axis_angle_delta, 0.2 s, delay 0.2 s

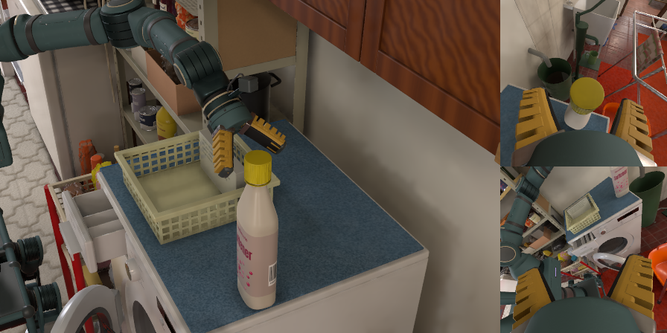R 475 -72 343, -9 86 -50, 92 -12 -38, 87. L 751 530 313, 79 16 -60, 20 -98 0, 80. Camera 1566 104 941, -73 37 -57, 45 89 0

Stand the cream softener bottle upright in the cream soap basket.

right position: 0.0 0.0 0.0
left position: 1.2 0.3 -0.7; rotation: 0.60 -0.73 0.32 0.3; gripper: 8.0
